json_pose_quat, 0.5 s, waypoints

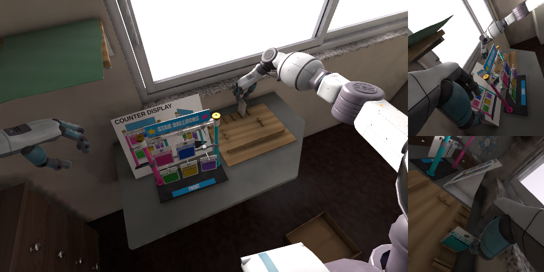R 961 -66 119, 13 15 -98, -13 98 13, 2, tips 21 42 153, 24 74 155, 8 54 93. L 523 589 417, 14 -15 -98, -67 71 -20, 36, tips 22 -30 153, 34 -86 155, 9 -86 154. Base. Camera 132 279 865, 63 -9 -77, -21 -98 -5
{"right": {"position": [0.961, -0.066, 0.119], "rotation": [0.069, -0.061, 0.993, 0.069], "gripper": 0.002, "thumb": [0.021, 0.042, 0.153], "index": [0.024, 0.074, 0.155], "middle": [0.008, 0.054, 0.093]}, "left": {"position": [0.523, 0.589, 0.417], "rotation": [0.037, -0.365, 0.925, -0.095], "gripper": 0.036, "thumb": [0.022, -0.030, 0.153], "index": [0.034, -0.086, 0.155], "middle": [0.009, -0.086, 0.154]}, "base": [0.000, 0.000, 0.000]}

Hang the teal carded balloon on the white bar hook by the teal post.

{"right": {"position": [0.961, -0.066, 0.116], "gripper": 0.000, "thumb": [0.022, 0.046, 0.153], "index": [0.024, 0.069, 0.155], "middle": [0.009, 0.054, 0.092]}, "left": {"gripper": 0.037, "thumb": [0.021, -0.030, 0.153]}}
